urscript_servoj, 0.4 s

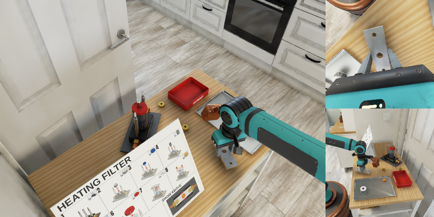R joints -7 -11 117 0 74 16, 530 59 41, 0 0 -100, 15 99 0, 44. Camera 154 507 893, 59 -30 -75, -45 -89 0
servoj([-0.1242, -0.1905, 2.0388, 0.0022, 1.2933, 0.2707])
rq_move(154)

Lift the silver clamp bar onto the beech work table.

servoj([-0.1215, -0.1866, 2.0824, 0.0010, 1.2439, 0.2596])
rq_move(185)
